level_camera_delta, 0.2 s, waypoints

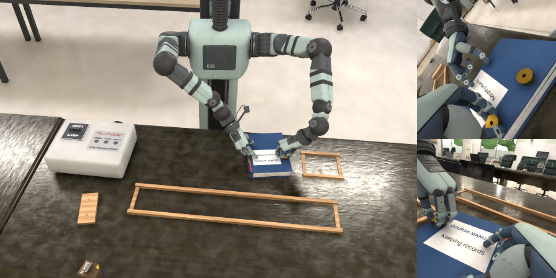R 183 1126 1064, 65 76 2, 6 -2 -100, 34, tips 17 8 105, 15 73 106, 5 37 61, -8 34 54. L 304 1123 1031, 0 100 -1, 100 0 -6, 15, tips 14 -25 104, 19 -51 105, 6 -53 105, -9 -34 51. Base. Camera 1170, 0 71 71, 100 0 0

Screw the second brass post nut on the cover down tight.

R500509503502499502504t495497500i498500500m500500498r500500499 L500501499500548500485t499479492i499511495m499511495r500499497 B500500500
